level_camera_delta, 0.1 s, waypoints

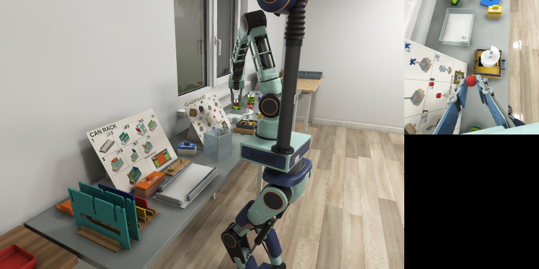R 212 392 1623, 6 90 42, 99 0 -14, 24. Base. Camera 620, -1 35 94, 100 2 0

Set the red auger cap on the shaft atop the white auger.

R554502554500496500476 B500500500
